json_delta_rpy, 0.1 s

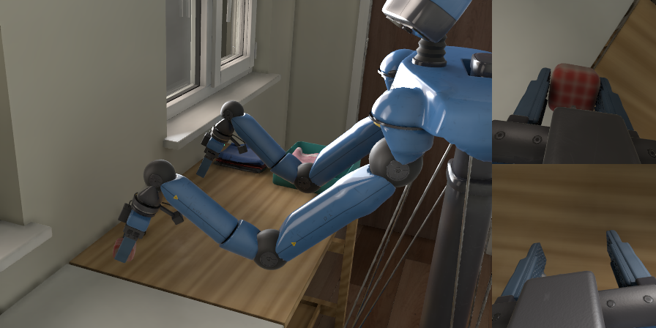R 677 -277 104, 40 1 -91, 10 -99 3, 77. L 697 297 110, 39 11 -91, 27 -96 0, 56. Base. Camera 125 1438 875, 21 -90 -39, -97 -25 4

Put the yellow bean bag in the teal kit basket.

{"left": {"grip": 0.57}, "base": {"forward": 2.3, "left": 9.5, "turn_left": 3.3}}
